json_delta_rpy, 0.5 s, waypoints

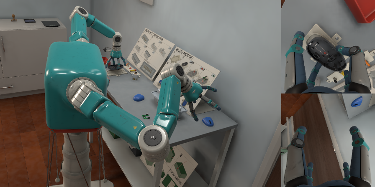R 522 -313 270, 77 -5 -64, 60 38 70, 126, tips 0 -73 123, 72 0 123, 0 72 123, -72 0 123. L 303 599 52, 1 3 -100, -24 97 2, 53, tips 0 33 123, 77 0 121, 0 -33 123, -75 0 121. Base. Camera -8 -1124 795, 25 84 -48, 97 -24 10

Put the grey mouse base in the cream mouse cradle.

{"right": {"position": {"x": 0.1, "y": 0.4, "z": -0.1}, "rotation": {"roll": 0.2, "pitch": 0.1, "yaw": -0.2}, "thumb": {"thumb_x": 0.0, "thumb_y": 0.1, "thumb_z": 0.0}, "ring": {"ring_x": 0.1, "ring_y": 0.0, "ring_z": 0.0}}, "left": {"position": {"x": 0.3, "y": -1.7, "z": -0.6}, "rotation": {"roll": 0.1, "pitch": 0.0, "yaw": 0.0}, "grip": 0.31, "thumb": {"thumb_x": 0.0, "thumb_y": -7.4, "thumb_z": -2.1}, "index": {"index_x": -0.4, "index_y": 0.0, "index_z": 0.2}, "middle": {"middle_x": 0.0, "middle_y": 11.3, "middle_z": -3.1}, "ring": {"ring_x": -0.4, "ring_y": 0.0, "ring_z": -0.1}}}
